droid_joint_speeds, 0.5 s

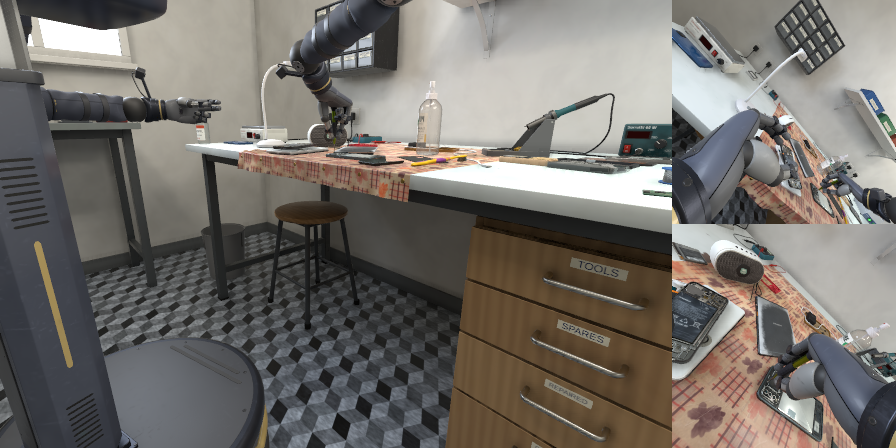R joints 61 43 -91 107 16 -68 89, 554 -158 820, 14 0 -99, 99 -10 14, 4, tips 15 38 124, 24 58 125, 6 57 125, -10 43 56, -22 42 51. L joints -17 26 7 103 120 -36 -3, 471 229 904, 29 -96 0, -96 -29 0, 35, tips 15 -22 124, 24 -72 125, 6 -72 125, -10 -40 66, -22 -39 59. Torso joints 704. Base. Camera -283 -670 856, 82 49 -29, 52 -86 0

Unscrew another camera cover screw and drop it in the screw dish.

[0.00, 0.00, 0.00, 0.00, 0.00, 0.00, 0.00, 1.00, 0.002, -0.002, 0.001, -0.001, 0.001, 0.000, 0.000, 0.003, 0.000, 0.000, 0.000, 0.003, 0.000, 0.000, 0.000, 0.00, 0.00, 0.00, 0.00, 0.00, 0.00, 0.00, 0.64, 0.000, 0.000, 0.000, 0.000, 0.000, 0.000, 0.000, 0.000, 0.000, 0.000, 0.000, 0.000, 0.000, 0.000, 0.000, 0.000, 0.000, 0.000, 0.000]
